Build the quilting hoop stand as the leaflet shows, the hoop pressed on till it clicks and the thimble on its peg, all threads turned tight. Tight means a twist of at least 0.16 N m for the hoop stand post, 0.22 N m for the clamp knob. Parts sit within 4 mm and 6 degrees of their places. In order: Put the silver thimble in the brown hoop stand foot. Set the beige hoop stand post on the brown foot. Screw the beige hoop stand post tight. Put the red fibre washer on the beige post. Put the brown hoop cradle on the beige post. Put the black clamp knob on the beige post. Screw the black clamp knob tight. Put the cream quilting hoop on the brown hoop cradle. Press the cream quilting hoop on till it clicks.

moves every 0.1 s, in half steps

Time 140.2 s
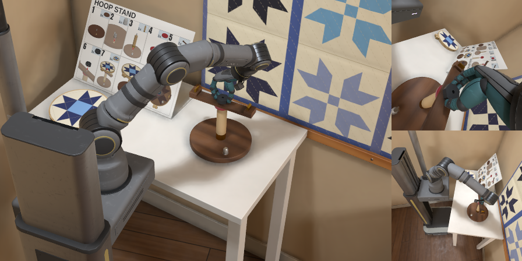C542 R526808635501600499426501568029t512516605i521559605m505558605e488738579

R502498500502656500500
R502498498502656500500
R500498498500656500500
R500500498500656500500
R500500498500652500500
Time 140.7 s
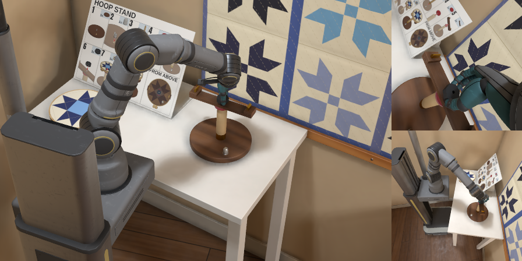C542 R527809634500600498516502599029t511516605i521558605m505558605e469724573

R501500496502634500500t505518496i498492498m500493498
R500500498502612498500
R498500500502594498500
R498500502500582498500e456494521
R498500502500580498500
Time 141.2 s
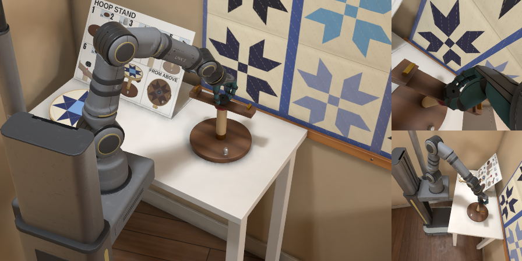C542 R527809634499600499576501565029t513517605i520560605m505558605e457720575

R498500502500578498500e466500535
R500500502500580498500
R500500502500586498500
R500498502498606498500
R500498500498628498500
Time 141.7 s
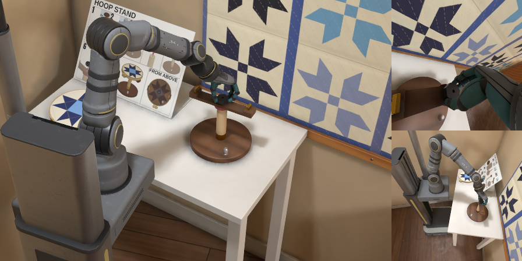C542 R527809633498600501599502515029t512518605i520560605m505559605e452721581

R500498500496644497500
R500498500496652497500
R500498502496654497500
R498500502498656498500
R498500502498656500500
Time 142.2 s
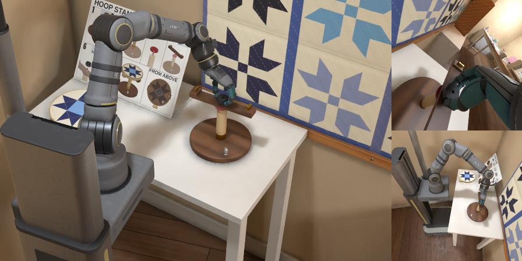C542 R527808633500600501568501427029t512517605i520559605m505558605e452729600

R498500502498654500500
R497500504498654502500
R497500504498654502500
R499500504498654502500
R500500502498640502500
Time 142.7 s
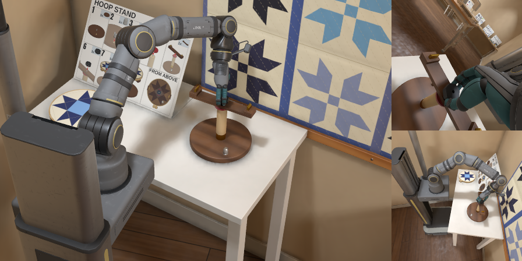C542 R526808634501600501476501403029t512517605i520559605m505558605e465746614

R500500502498602502500
hold
R500500500500526502500
hold
hold
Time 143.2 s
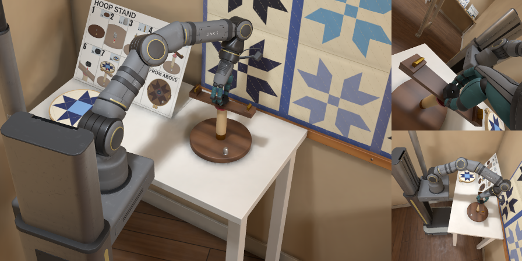C542 R526809634501600500445500417029t512517605i520559605m505558605e473752614

Rt504515497i499492498m501494498
Rt502509499i499495499m501497499
Rt500502500i500499500m500499500
R502500498500496500500t500499500i500501500m499500500
R502500498500490502500t500499500i500502500m499501500
R502498498500478502500t500499500i500502500m500502500
R502498498500454502500t500498500i500503500m500503500
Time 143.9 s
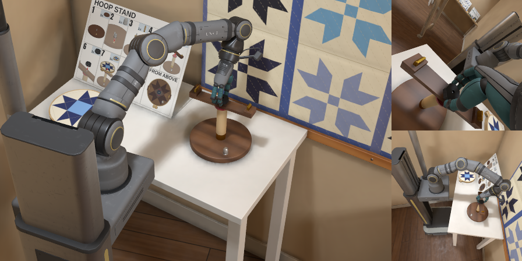C542 R526808633500600500449500414034t512514605i520561605m504560606e473752614

R502496498500426500500t500494500i500506500m500509500
R502496498500394500500m501508500
R502494498500370500500t501498500m501505500
R502494498498354500500
R502494498498348500500
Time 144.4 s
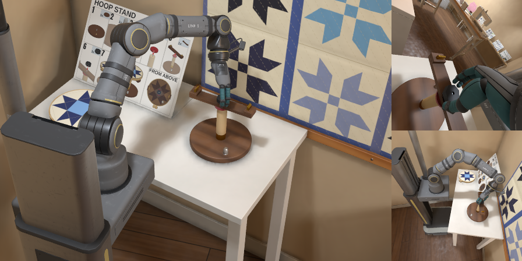C542 R527808633499600500517500401045t513510605i520567605m505568606e462743613

R502496500498344498500
R500498502500344498500
R500500502500342500500
R499500504500342500500
R499502504500342500500
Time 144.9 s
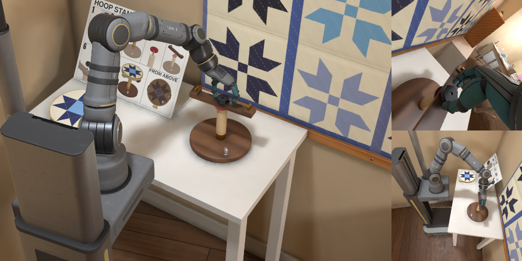C542 R528808633499600499592500461045t513510605i520567605m505568606e451726596

R497502504500350500500
R497500504500368500500
R497500504502388498500
R500498502502402498500
R502498500502412498500
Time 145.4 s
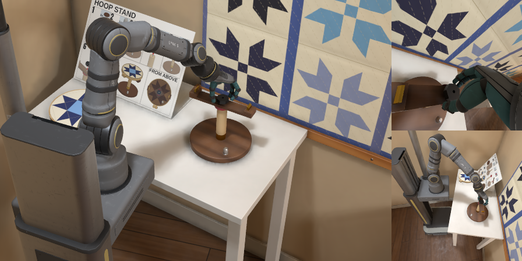C542 R526808634499600499592501539045t513510605i520567605m505568606e452720580

R504496499502418498500e527498460
R504496499502422498500
R504496501502424498500
R504496503502412500500e544506477
R501496506502392500500
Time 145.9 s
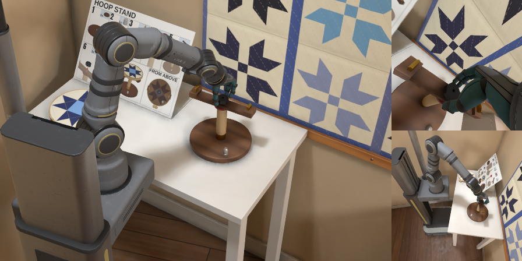C542 R527808633500600498561502579045t513510605i520567605m505568606e457720575

R503496507504372501500
R501494506506356501500e599534488
R501494504506348501500
R500496502504344501500
R500498498502344500500
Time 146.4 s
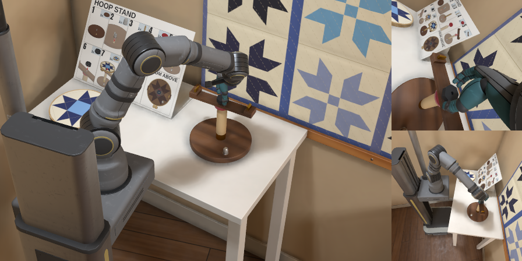C542 R527807635501600500475500597045t513510605i520567605m505568606e473726573

R499502496502344500500
R499504496500344502500
R499506496500344502500
R501506496498344502500
R501506496498346500500
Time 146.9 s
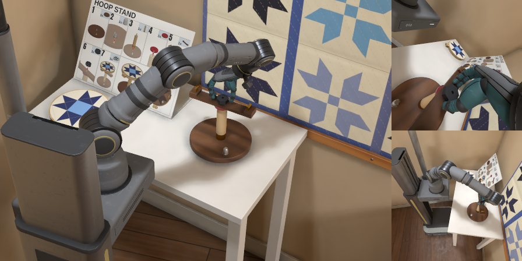C542 R526808634500600502405500531045t513510605i520567605m505568606e491742581

R501506496498366500500
R498504498496408499500
hold
hold
R500500500498492500500
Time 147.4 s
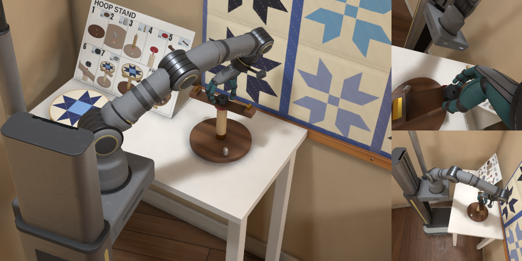C542 R526808634500600501402500482045t513510605i520567605m505568606e494751590

hold
hold
hold
Rt500506500i500495500m500494500
R498498500
R498498502500502500500t500506500i500495500m500494500
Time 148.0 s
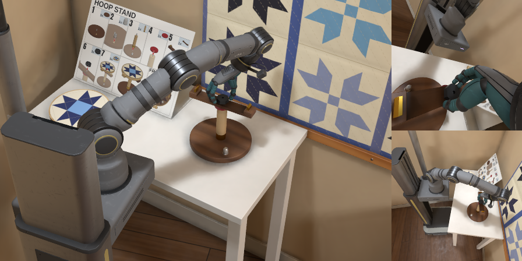C542 R526808634500600500402500481037t513514605i520564605m505564606e494751590

Rt500505500i500494500m500494500
Rt500500499i500495500m500494500
R498500500500504500500i500494500m500499500
R500500500500508500500t500508498i499497499m500497498
R500500500500516500500t501520496i499493498m500492497
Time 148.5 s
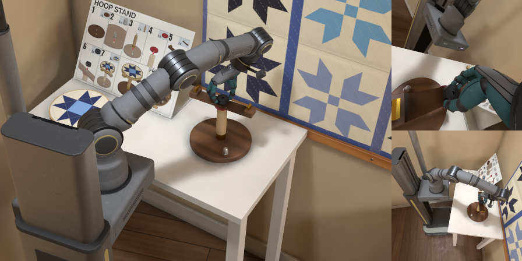C542 R526808634500600500402500483032t513514604i520558606m505559606e494751590

R502500500500538500500t502530491i498489496m500487495
R500498502500564500500t503532490i498486496m499486495
R500498502500598500500
R500498502500626500500t505530490m499486495
R501498504500644500500
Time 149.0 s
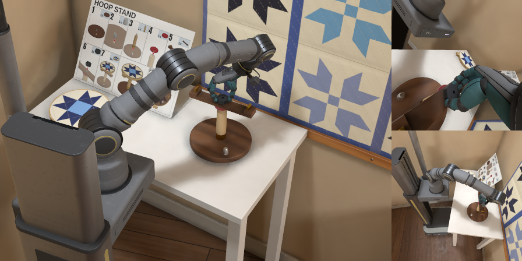C542 R526809634500600500403500524028t512517604i520558605m504558605e493745583

R502498502502654500500i498486496
R502498502502658500500
R502498502502660500500
R502498500502660502500
R502498500500658502500
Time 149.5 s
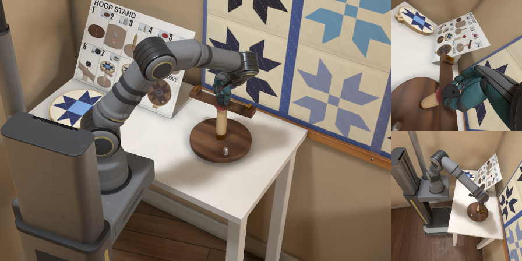C542 R527809634501600500458500591028t513517604i520558605m505557605e478729573

R502500498500658500500
R502500498500654500500
R502500498500636498500
R502500498500612498500
R502500500502592498500e446490520
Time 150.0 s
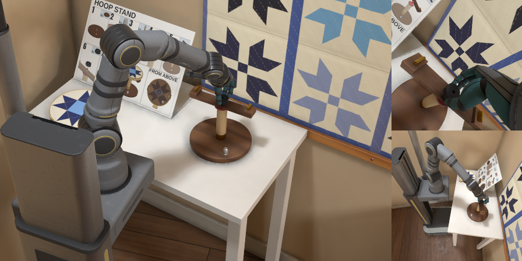C542 R527809634499600499557501582028t513518604i520559605m504558605e460721573

R500500500502582498500
R500500502500578498500
R500500502500578498500e468500535
R502500500498578498500
R502498500498584498500
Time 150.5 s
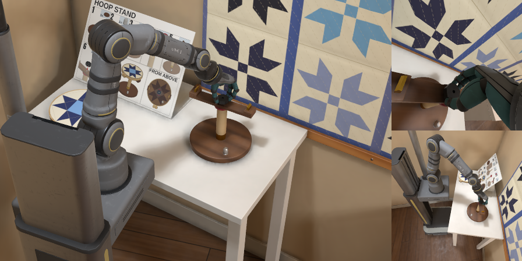C542 R527809634499600501590501543028t512518604i520559605m504558605e453720578

R502498500496602497500
R502498498496626497500
R502498498496644497500i498484495
R502498498496648497500e493552618
R500500498496626497500
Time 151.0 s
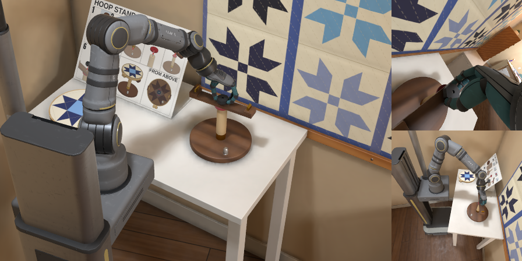C542 R527809633499600501595501468028t513517604i521558605m505558605e451724592

R500500500496598497500
R500500500496574499500
R500498500496560499500
R500498500498554500500
R500500498498552500500
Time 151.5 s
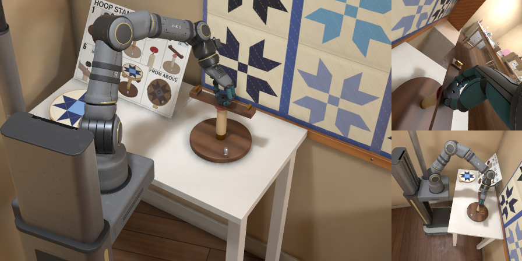C542 R527809633500600500565500424028t512517604i521558605m505557605e452732605

R500500498498552500500
R500500498498552502500
R500500498498552502500
R500498498500554502500
R500498498500554500500
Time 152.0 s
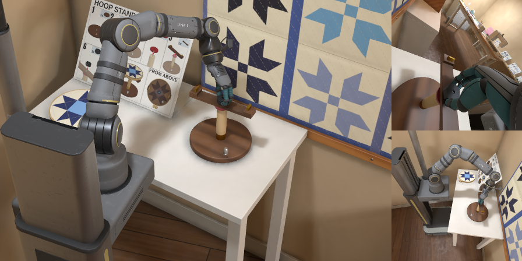C542 R527809633500600500537500407028t511517604i521558605m505558605e456738610

R498498498500554500500
R498500498498552500500t507530490
R498500498498550502500
R498500498498542502500
R500498498500534502500t509530490
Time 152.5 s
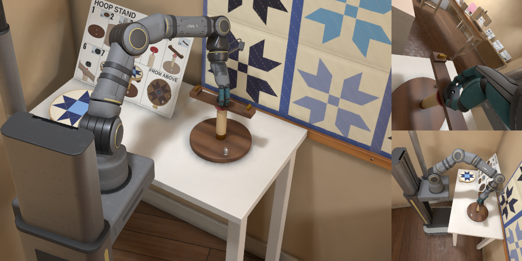C542 R527809633500600500505500400027t510518604i521558605m505558605e461744614

R500498498500526502500
R500498498500520500500
R498498498500518500500
R500498498500518500500
R500498498500518500500
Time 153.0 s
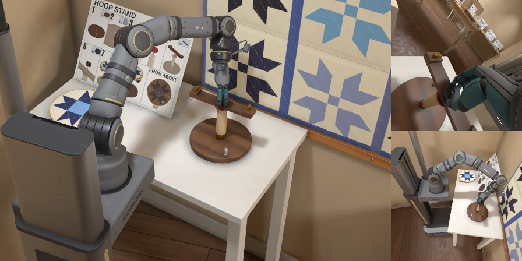C542 R526809633500600500491500400027t510518604i521558605m505557605e464746615

R500498498498518502500t510530489i496485495
R500498498498518500500
R498498498498518500500
R498498498500520500500
R498498498500518500500t511530489
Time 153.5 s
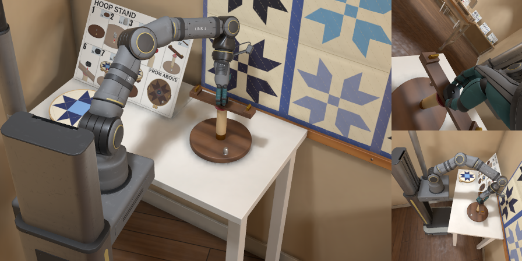C542 R526809633500600500480500402028t510517604i520558605m505557605e466748615

R500500498500500500500
hold
hold
hold
hold
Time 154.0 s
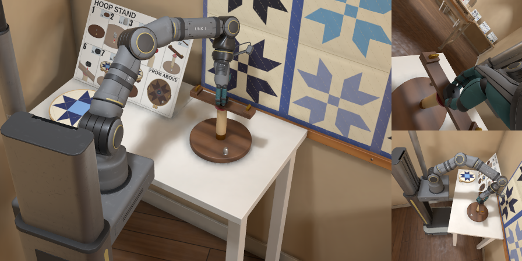C542 R526809633500600500480500402028t512517604i519558605m505557605e466748615

Rt509528491i498486496m500489496
Rt504513497i499494498m500495498
Rt500499500i500501500m500501500
hold
R500498500t501499500i500502500m500502500
Rt501499500i500502500m500502500
Rt501497500i500504500m500504500
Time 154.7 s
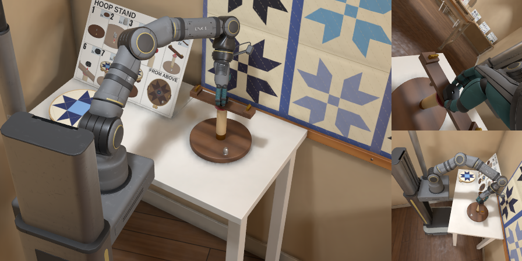C542 R526809633500600500480500402034t511514604i519561605m505560605e466748615

Rt502493500i500508500m500508500
Rt501495500i500506500
Rt501498500
Rt500501500m501502500
R502490500500492500500
R500476500500484498500
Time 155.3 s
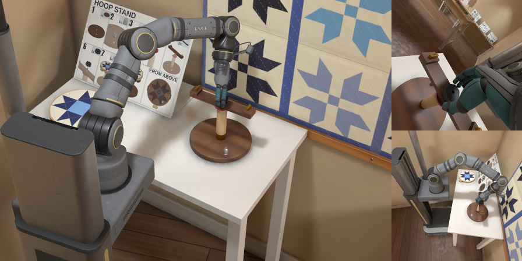C542 R526808633500600500480500402045t512510604i520567605m505568605e466748615

R490454500501466496500t500501500
R471436501499450494500
R436438506499436492500
R395456509499428492500
R360484512501424492500
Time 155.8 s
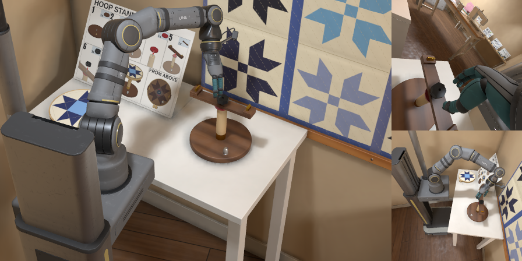C542 R520799634504600501510500401044t513511604i520567605m506568605e454737610

R340512513501424494500
R332534513501424494500
R332548513501424494500
R334558514503424494500
R336562512505424495500
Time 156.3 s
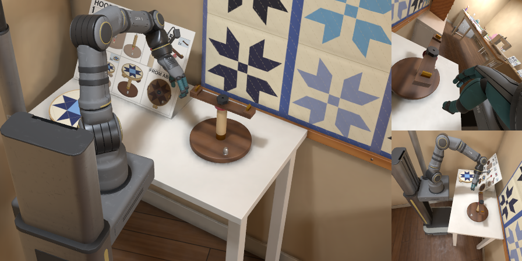C542 R493803637508600504552500415044t513511604i520567605m506568605e439724591

R336566512505424495500
R338568510505422495500
R338570512507422497500
R340572511507424497500
R342574511508424499500
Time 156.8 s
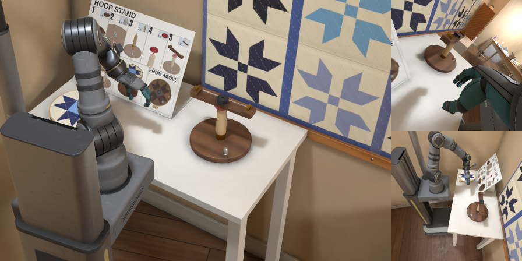C542 R459817640508599512589499454044t513511604i519567605m506568605e434721583

R342576511508424499500
R346580512508424501500
R350582512508424501500
R365580511508426501500
R383576510508428501500
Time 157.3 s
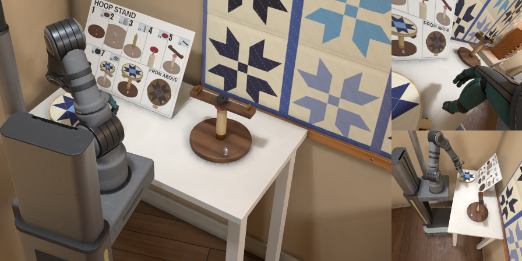C542 R431831643501598519600499501044t513511604i519567605m506568605e423725586

R410568506506438503500
R439558504504452503500
R464542500502470502500
R484526501
hold
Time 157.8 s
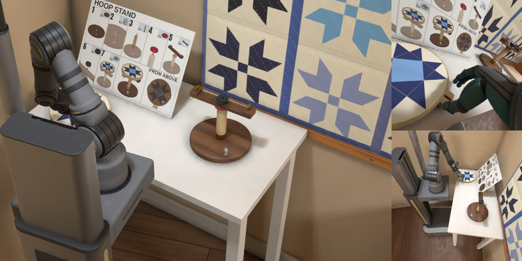C542 R418842643494598521595499531044t513511604i519567605m506568605e414729588

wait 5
R504498501
hold
hold
Ri500501500
Rt500497501i499505501m499494498
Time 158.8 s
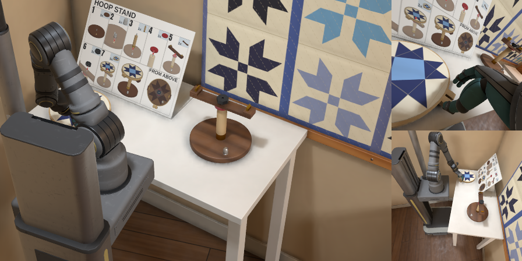C542 R418842644494598521595499531044t512511604i519568605m506568605e414729588

Rt500490501i497512501m499479487
Rt500483500i495518500m499471470
Rt500483498i494516498m500477464
Rt500488498m501489472
hold
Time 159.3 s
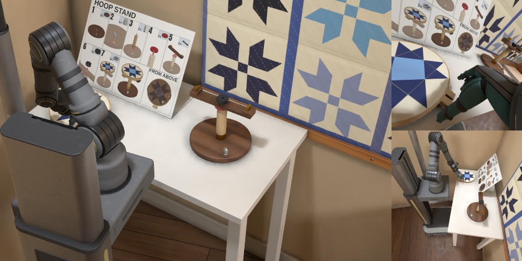C542 R418842644494598521595499531059t512491604i513588604m505537566e414729588

Rm500500494
hold
R502500500t500503501i500496501
R504506501t500509501i500491501
R504516501500500502500t500514501i500489501
R504526503t500513500i500487500
